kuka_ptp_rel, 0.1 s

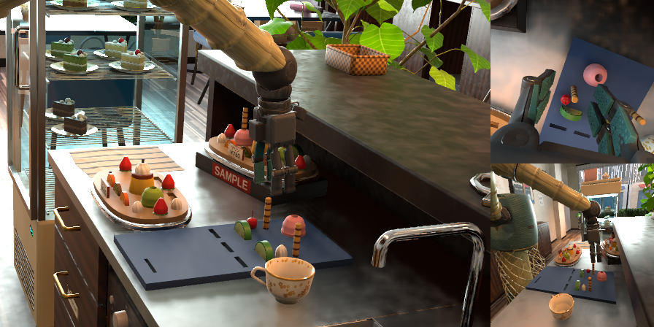R joints 124 25 36 88 -55 -53 22, 862 -187 114, 10 3 -99, 28 -96 -1, 60. Torso joints 582. Base. Camera 466 -1687 657, 21 93 -31, 98 -19 8

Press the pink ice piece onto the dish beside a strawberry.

PTP_REL {A1 -0.93, A2 0.53, A3 0.40, A4 -1.73, A5 -0.23, A6 -0.69, A7 -2.54}
SET_torso({t1 0.9})
